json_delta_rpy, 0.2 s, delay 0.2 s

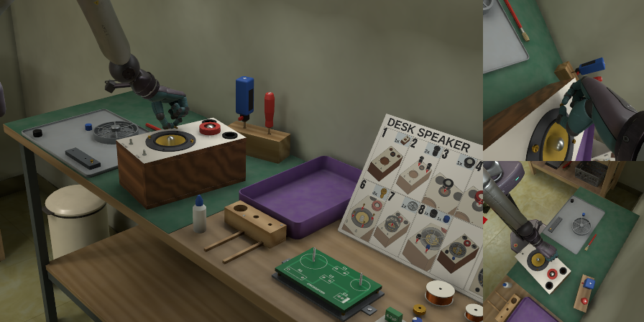R 565 -172 139, 14 -35 -93, 96 29 4, 0, tips 18 36 106, 19 54 108, 7 43 69, -10 41 61, -22 40 55. Base. Camera -424 -1495 821, 62 66 -43, 73 -68 1

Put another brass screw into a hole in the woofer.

{"arm": {"position": {"x": -1.1, "y": -1.0, "z": -0.2}, "rotation": {"roll": -0.3, "pitch": 0.1, "yaw": 5.8}}}
